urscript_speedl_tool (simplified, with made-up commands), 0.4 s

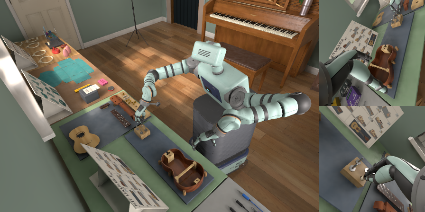R -173 910 893, 0 100 -2, -76 -1 -65, 0, tips 12 34 105, 20 41 105, 6 44 105. L 163 803 605, 0 100 0, 99 0 11, 81, tips 13 10 103, 18 -89 104, 3 -90 105. Base. Camera 1003, -4 66 75, 100 7 0

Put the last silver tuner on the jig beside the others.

right: speedl(in_tool([0.000, -0.001, 0.025, 0.00, 0.00, 0.00]), a=5)
right: rq_move(255)
right: set_thumb([0.000, 0.000, 0.000])
right: set_index([0.000, 0.000, 0.000])
right: set_middle([0.000, 0.000, 0.000])
left: speedl(in_tool([0.000, 0.000, 0.000, 0.00, 0.00, 0.00]), a=5)
left: rq_move(0)
left: set_thumb([0.000, 0.000, 0.000])
left: set_index([0.000, 0.000, 0.000])
left: set_middle([0.000, 0.000, 0.000])
set_base([0.000, 0.000, 0.000])
